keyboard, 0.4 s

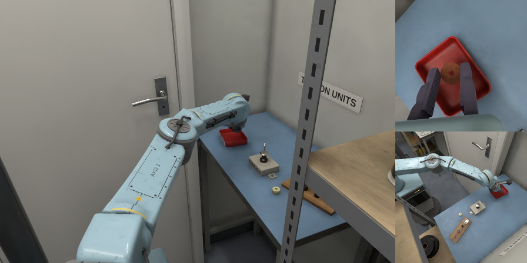R 136 549 1006, 16 74 66, 97 0 -25, 29. Camera 609, -2 49 87, 100 5 0

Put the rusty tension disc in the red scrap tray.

> a3 f26 w5 x29
